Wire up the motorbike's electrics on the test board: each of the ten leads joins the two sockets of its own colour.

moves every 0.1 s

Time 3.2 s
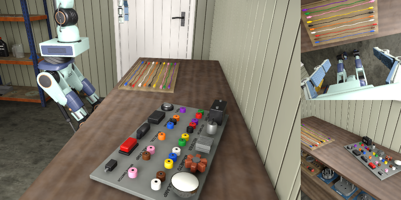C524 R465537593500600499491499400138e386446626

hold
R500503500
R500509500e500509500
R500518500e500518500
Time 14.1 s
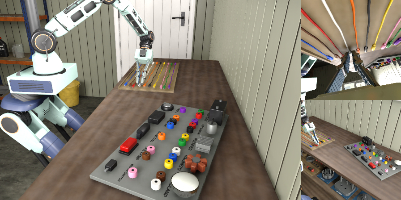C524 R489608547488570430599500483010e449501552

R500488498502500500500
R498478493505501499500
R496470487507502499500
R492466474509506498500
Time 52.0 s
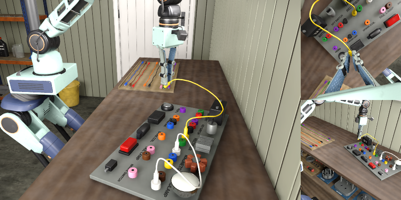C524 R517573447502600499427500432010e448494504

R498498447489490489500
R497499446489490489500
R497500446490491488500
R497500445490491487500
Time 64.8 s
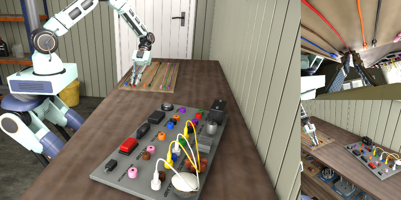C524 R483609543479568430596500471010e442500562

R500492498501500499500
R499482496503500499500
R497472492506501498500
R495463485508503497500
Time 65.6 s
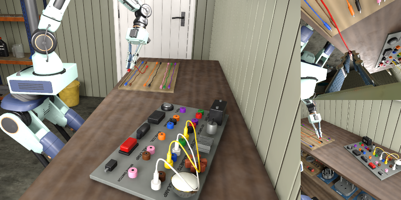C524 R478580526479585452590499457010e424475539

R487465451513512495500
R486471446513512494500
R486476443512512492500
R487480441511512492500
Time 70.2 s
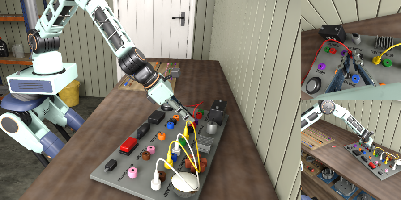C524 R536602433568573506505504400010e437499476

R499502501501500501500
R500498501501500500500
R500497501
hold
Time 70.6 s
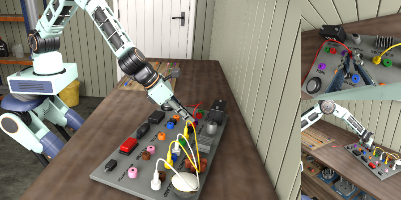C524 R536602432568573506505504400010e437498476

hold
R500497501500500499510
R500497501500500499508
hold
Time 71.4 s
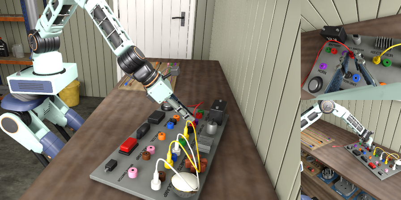C524 R535600433569573506505504400019e436497476

R488475503498503502500
R486466510498504505500
R486461521498507509500
R489461532499509514500
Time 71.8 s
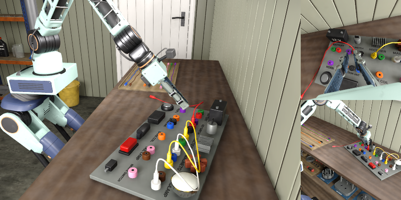C524 R530587437563577499498501400019e431485489

R490466538501510518500
R492478539503512521500e513494555
R492489538504513522500e520505545
R493496538504513523500
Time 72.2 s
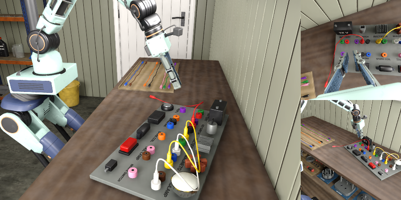C524 R526576454539592493481501402019e435481511

R493499537505513522500
R493501537506513522500
R493502536508513522500
R493503536509512521500
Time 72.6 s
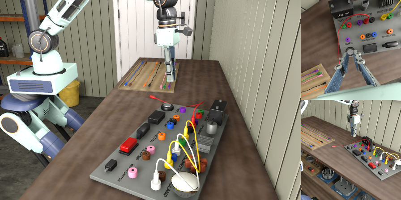C524 R522576470507600497461500408019e445489519

R493506536510512520500
R493512537511512519500
R493520535511512519500
R493528534511512517500
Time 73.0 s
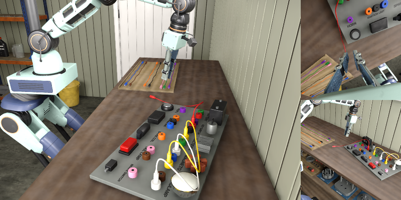C524 R519580485479597513445500416019e456503516

R493536532511511515500
R494538527510508511500
R495535520508506508500
R496527514506505505500
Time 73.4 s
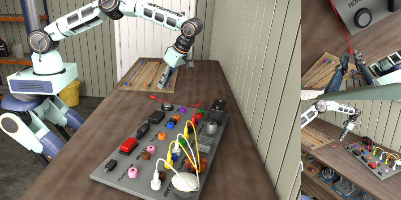C524 R517596497465589530435499424019e463516513

R498518508503503503500
R499510505
hold
R500501500
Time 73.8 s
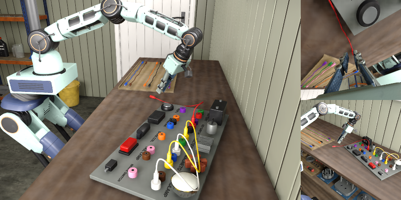C524 R516601500463587533433500426019e464519512

hold
hold
R497501502502500501500
R494503504504501503500
R489507507506501506500e504512498
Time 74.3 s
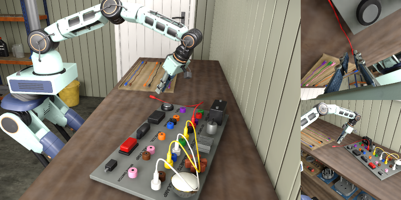C524 R515602500462585536432500427019e464520512

R484510511507501508500
R483513512507501508500
R486513510506501506500
R492512505
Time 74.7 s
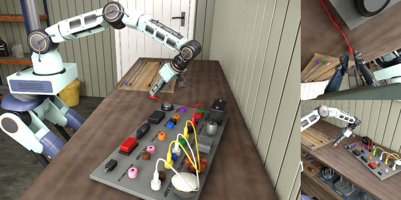C524 R508607505454577544431500428019e466524511

R497511502501500501500
R499509501
R500508500
R500504500
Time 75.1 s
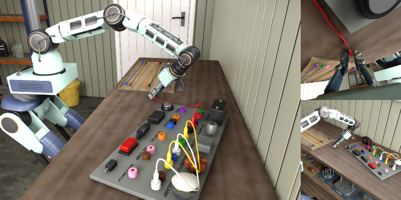C524 R507611505453576545431500428019e467527511

hold
hold
R500502500500500500481
hold
hold
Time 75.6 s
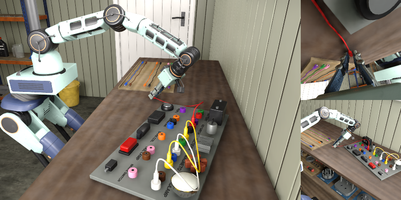C524 R507611505453576545431500428011e467527511

hold
hold
R501501501
R501498500
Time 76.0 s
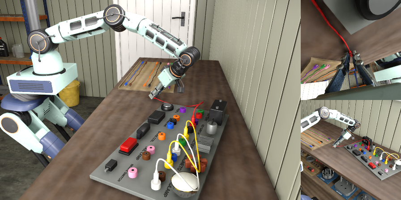C524 R507611505453576545431500427010e467527511

R501493500499500499500
R502482498497500497500
R505471496495499494500
R508462493492496492500
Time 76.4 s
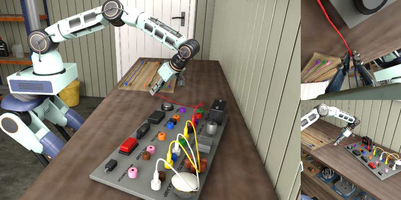C524 R508604504456580542431501427010e465520513

R511458490490491489500
R514458487488488486500
R515460485488487484500
R516463483489486483500
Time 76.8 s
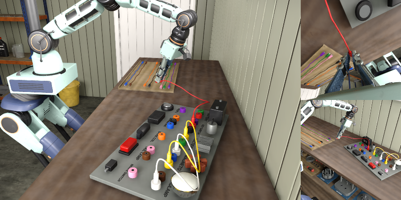C524 R514586499469593522444501417010e457504520

R517468481489486482500
R518475478490486482500e478472514
R519481476491486481500e478475510
R520487474492486480500
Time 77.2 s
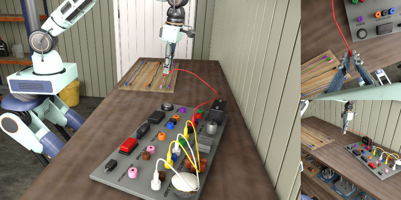C524 R522575490493600504463501407010e448492525

R521493471493486480500
R522497469494486480500
R522499469496487479500
R521499468497487479500
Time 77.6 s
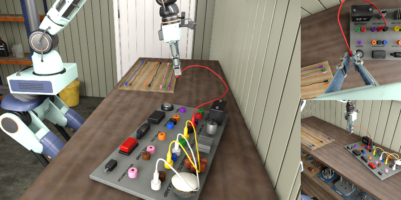C524 R531572477523597497484501401010e440484521

R520500467498486479500
R521501467499486479500
R521502465500487478500
R519509467501487479500
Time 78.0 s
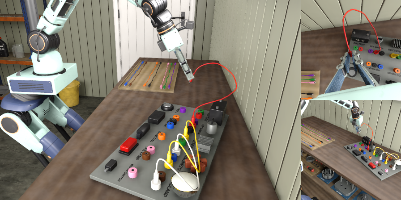C524 R540573463552586503505500400010e436482507

R516523470502487480500
R511534477503489482500e501522447
R506540485503491485500e502525453
R503536493503494490500
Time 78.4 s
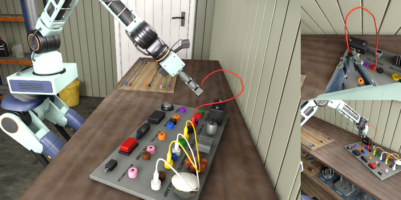C524 R545586452570570516522500402010e436490486

R501528498502497494500
R500519500
R500513500
R500508501
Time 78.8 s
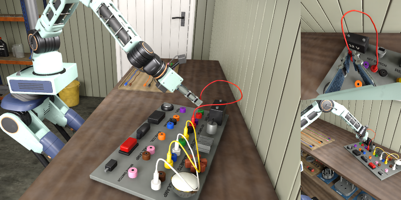C524 R546595451573566519525500403010e437496479

hold
hold
hold
R500500500
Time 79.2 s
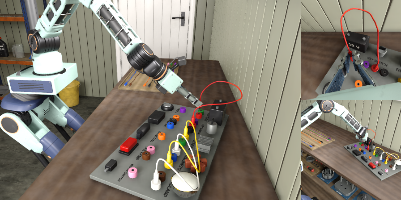C524 R545596452573566519525500403010e437496478

hold
hold
hold
R500503500
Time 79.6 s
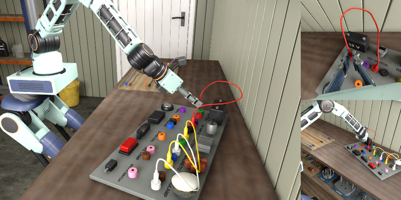C524 R545596452573566519525500403010e437496478

R500507499499500499500
R500510499
R499511499499500500500
R499511500
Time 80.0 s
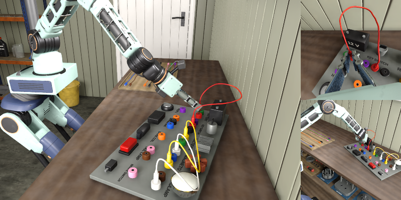C524 R545600451573566518525499403010e438498477

R499511501500500501500
R498512501500500502500
R497517501500500504500
R496519501
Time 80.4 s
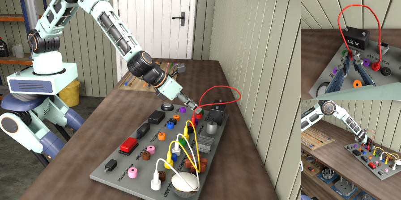C524 R546603451573566518524499403010e439500476

R496516501500499504500
hold
hold
R496511501500500503500
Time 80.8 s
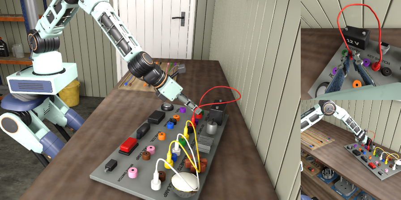C524 R546603451573566518525499403010e439500476

R497506501500500502500
R498501500500500501500
R499497500500500500500
R499496500
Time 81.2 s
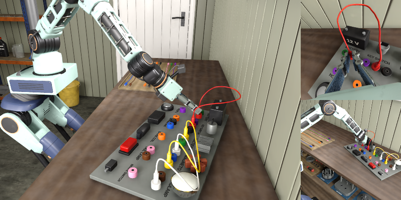C524 R546603451573566518525499403010e438500476

hold
hold
R499496500500500499510
R499496500500500499505
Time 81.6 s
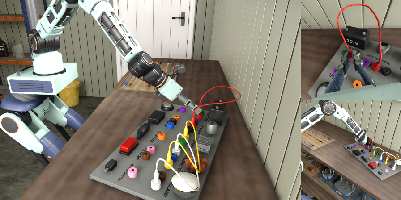C524 R546602451574565517524498403014e438500476

hold
hold
R499498499
R496493498501499500500
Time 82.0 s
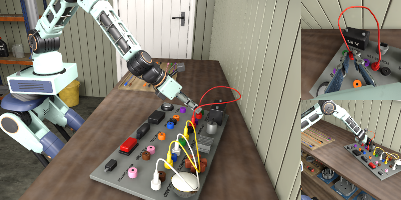C524 R545601451574565518525499403016e438499476

R492485498501499501500
R489474499500498502500
R488465507499495505500
R490460518498490510500
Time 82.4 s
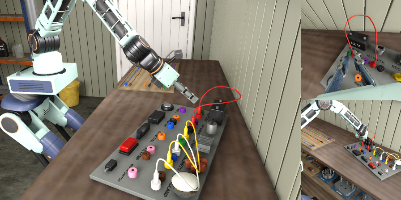C524 R540589453569569522530500405016e434492480

R494462528496487514500
R495468534494486516500
R495478539492486518500
R495489542491486518500e516499535
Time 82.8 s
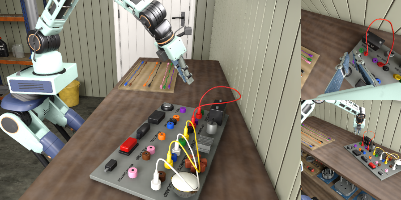C524 R538576468545586525549500413016e436487494

R496496546490485517500
R496499548489485516500
R496500547488485515500
R496500548488485515500
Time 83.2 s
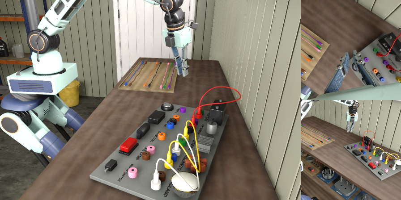C524 R536576488519597516567500426016e443488508

R495500547487485514500
R495501547486485513500
R495501548486486512500
R496501549485486511500
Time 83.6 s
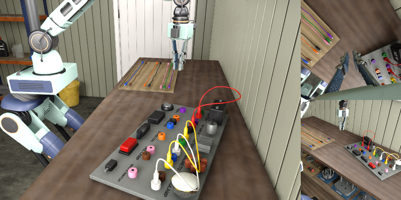C524 R534576509498600497581500442016e448492524

R495503548485485510500
R495506548484485510500
R495511547484486509500
R494519548483486508500e506528546
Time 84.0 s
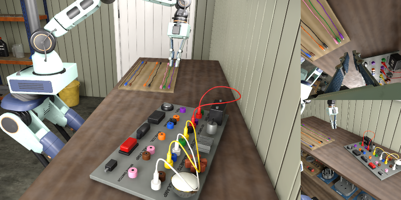C524 R531579530488595471592500462016e452500541

R494527543484487506500e505530545
R495535539485487505500
R496537531487489504500
R496535524489492503500
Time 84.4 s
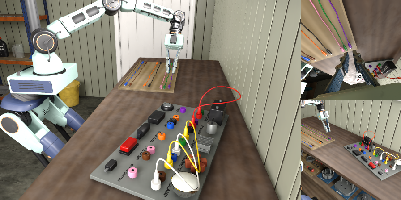C524 R529594546489585449598500478016e454514559

R497528517493494502500
R499518510496496501500
R500509504498498500500
R500504502
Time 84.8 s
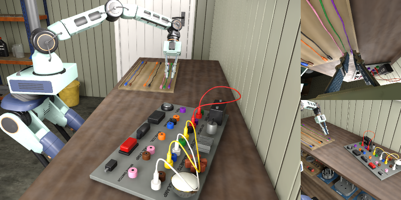C524 R529601550490581442599500483016e454522565

hold
hold
hold
R500501496498500500500
R499502492496500501500
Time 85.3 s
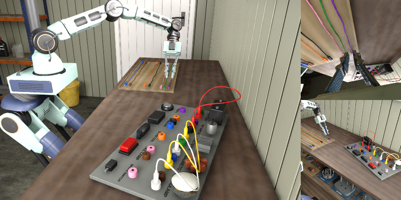C524 R529601550490581443599500483016e454522565

R499504487492500502500
R499505482489500502500
R499509482490499501500
R499510485492499501500
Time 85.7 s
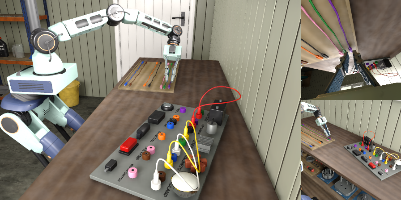C524 R528604543489572432599500484016e455528566

R500510491
R500510496
R500509499
R500508501
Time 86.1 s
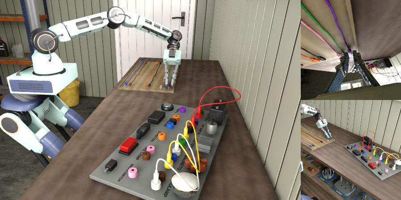C524 R528608540488570429599500484016e456531567

hold
R500501500500500500500
hold
hold
R500501500500500500484
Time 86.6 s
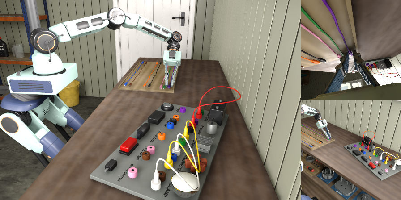C524 R528609540488569429599500484016e456532567

hold
hold
hold
hold
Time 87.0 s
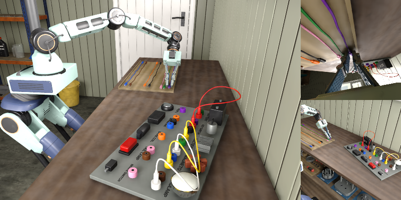C524 R528609540489569429599500484011e456532567

hold
R500498500
R499493499502500500500
R499483496504501499500
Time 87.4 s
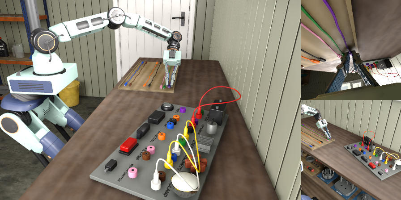C524 R528608540488570429599500484010e456530567

R498472492506502499500
R495464486508506499500
R491461480510511498500
R488461474511515497500
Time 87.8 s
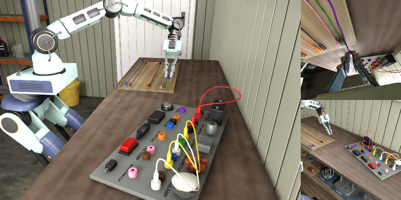C524 R526593534485578439597500475010e454515560

R485463471511518496500
R484465468511520496500e491467471
R484469464511521495500
R485474461511521494500
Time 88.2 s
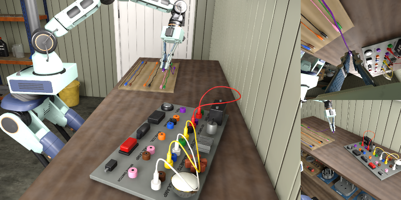C524 R519578520476588460586500449010e450499547

R485479458510520493500
R485483455509520492500
R485486454509520492500
R486488454508519491500
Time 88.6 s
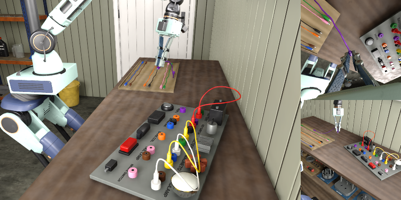C524 R513571501478596481566500425010e443488532

R486488453507520490500
R486488453506520490500
R487489452505520489500e484487479
R489489453504520489500e485489482
